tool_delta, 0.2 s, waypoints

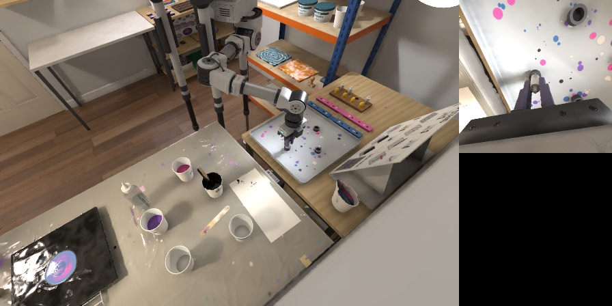R 196 722 592, 0 100 0, 83 0 56, 17. Base. Camera 774, -7 79 61, 100 9 0

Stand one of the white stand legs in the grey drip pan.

R500500506500500500483 B500500500
